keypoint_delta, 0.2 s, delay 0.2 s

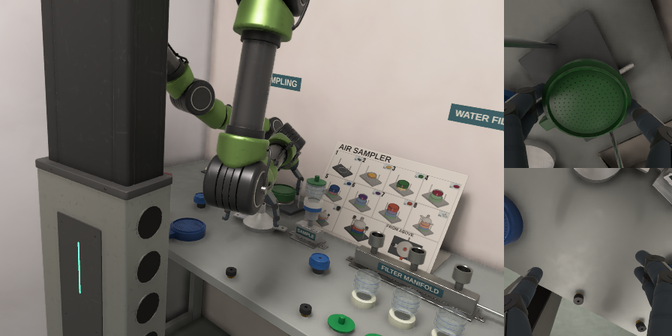R 43 477 1064, 0 100 0, 100 0 -2, 122, tips 0 -70 145, 12 69 147, -12 69 147. L 161 529 1439, 0 100 0, 99 0 16, 98, tips 0 57 145, 12 -59 147, -12 -59 147. Base. Camera 582, 3 30 95, 100 -9 0

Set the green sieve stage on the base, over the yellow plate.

R500500500504500499495500500t500500500i500500500m500500500 L501517500485500498513500502t500481500i500516501m500516501 B500500500
